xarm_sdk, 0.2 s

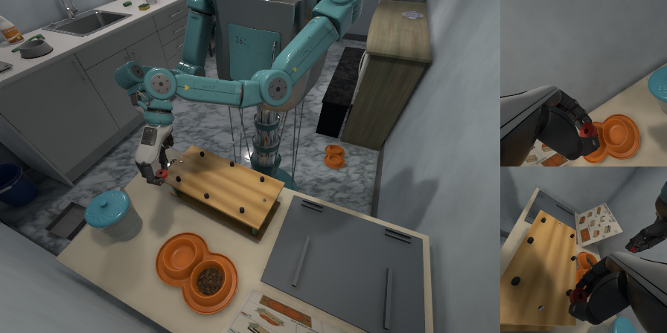R 461 -137 258, 0 0 -100, 42 91 0, 21, tips 14 28 125, 21 65 125, 4 63 125. L 603 13 327, 0 0 -100, -95 -32 0, 22, tips 16 -26 124, 21 -62 126, 5 -63 125. Base. Camera 789 424 787, -54 -37 -76, -53 85 -3
right.set_servo_cartesian([460.9, -136.7, 257.6, 179.8, -0.1, 154.9])
right.set_gripper_position(186)
right.move_thumb(14.5, 27.8, 124.5)
right.move_index(21.1, 64.6, 125.4)
right.move_middle(3.9, 63.0, 125.0)
left.set_servo_cartesian([603.2, 13.0, 327.2, 179.8, 0.0, -71.3])
left.set_gripper_position(191)
left.move_thumb(15.8, -26.2, 124.0)
left.move_index(20.9, -62.5, 125.5)
left.move_middle(4.7, -63.0, 125.2)
base.move(0.0, 0.0, 0.0)

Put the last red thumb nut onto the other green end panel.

right.set_servo_cartesian([459.1, -135.3, 250.6, 179.8, -0.1, 162.4])
right.set_gripper_position(57)
right.move_thumb(16.5, 41.8, 121.0)
right.move_index(20.3, 53.7, 122.3)
right.move_middle(4.4, 60.2, 124.0)
left.set_servo_cartesian([582.5, 38.4, 311.2, 179.8, 0.0, -67.8])
left.set_gripper_position(59)
left.move_thumb(16.8, -40.0, 120.6)
left.move_index(20.8, -53.0, 122.5)
left.move_middle(4.1, -58.8, 123.4)
base.move(0.0, -0.1, 0.0)
